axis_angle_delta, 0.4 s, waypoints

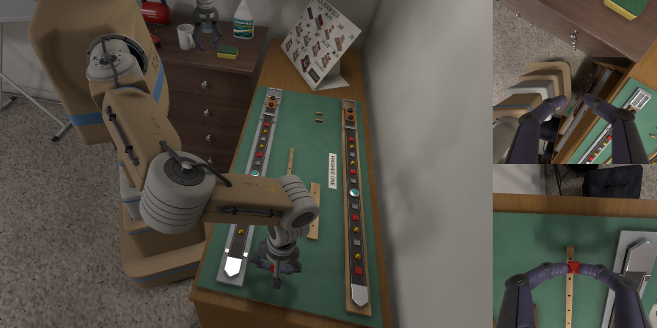R 278 -593 39, 0 -1 -100, -87 50 0, 13, tips 0 -17 130, 0 13 131. L 308 235 213, 0 0 -100, 100 1 0, 25, tips 0 21 146, 0 -20 147. Base. Camera 102 -813 757, 23 61 -76, 95 -31 4

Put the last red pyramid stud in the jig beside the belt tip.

right position: -4.3 5.8 1.2; rotation: 0.96 -0.23 -0.17 0.4; gripper: 0.0; thumb: 0.0 0.2 -0.1; index: 0.0 -0.5 -0.2
left position: 0.0 0.0 0.0; gripper: 2.5; thumb: 0.0 0.0 0.0; index: 0.0 0.0 0.0
base: 0.0 0.0 0.0
